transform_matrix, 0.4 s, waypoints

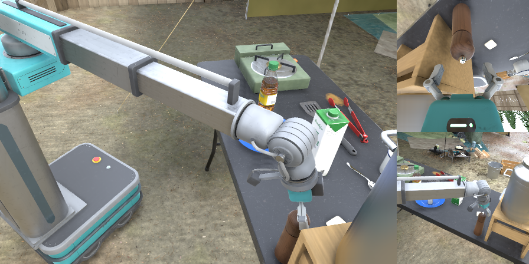R 17 -1063 185, 10 -31 -95, 95 31 0, 70. Camera -418 -1092 719, 63 44 -64, 58 -81 0
matrix: -0.293 0.951 0.103 0.017 0.899 0.311 -0.308 -1.063 -0.324 0.002 -0.946 0.185; gripper: 0.070

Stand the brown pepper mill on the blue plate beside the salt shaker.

matrix: -0.293 0.951 0.103 0.017 0.899 0.310 -0.308 -1.062 -0.324 0.002 -0.946 0.162
